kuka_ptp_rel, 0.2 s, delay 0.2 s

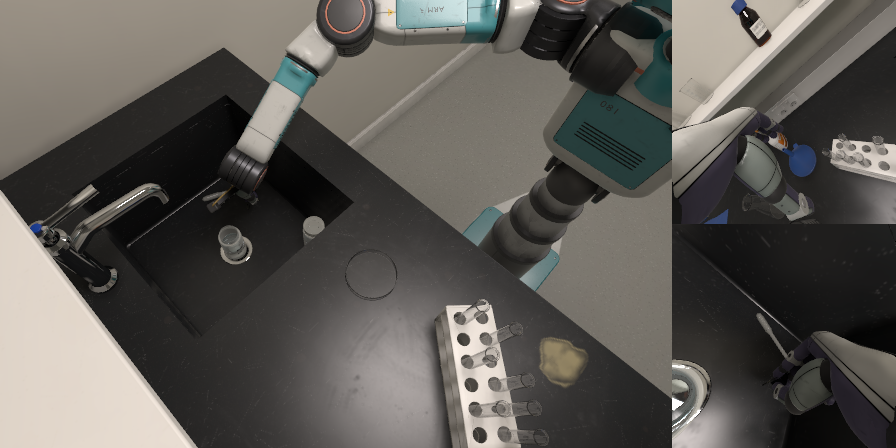R joints 93 53 -123 64 82 -75 113, 516 -518 48, -13 20 -97, -18 -97 -18, 0, tips 15 38 121, 24 56 121, 6 49 122, -8 29 70, -16 30 61. L joints 95 38 -45 101 63 -113 46, 559 180 502, 0 0 -100, -100 0 0, 93, tips 15 10 122, 21 -103 119, 4 -105 123, -13 -106 119, -28 -102 98. Torso joints 327. Camera 760 -22 898, -35 -32 -88, -70 71 2

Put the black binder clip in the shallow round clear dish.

R: PTP_REL {A1 0.16, A2 0.13, A3 0.06, A4 0.24, A5 -0.08, A6 -0.19, A7 0.05}
